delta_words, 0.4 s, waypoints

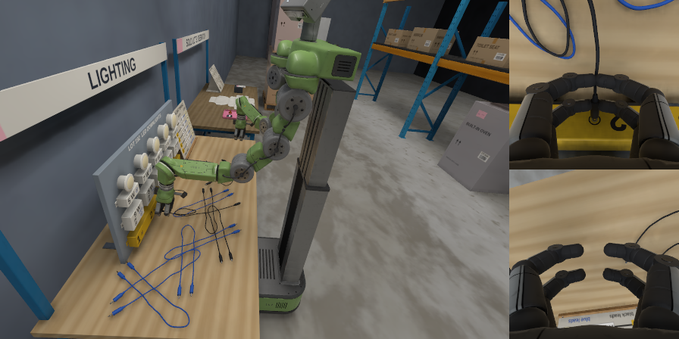R -32 717 1499, 0 100 0, -18 0 -98, 22, tips 18 -19 131, 18 19 131, -18 19 131, -18 -20 131. L -338 800 824, -14 99 0, 0 0 -100, 0, tips 18 7 131, 18 -5 131, -18 -9 130, -18 13 130. Base. Camera 1636, 5 54 84, 100 -10 0

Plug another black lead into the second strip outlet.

R away 1 close 1t500500500i500500500m500501500r500500500 L left 4 up 2 ccw 1t500485488i500522481m500522485r500478486 B499500500
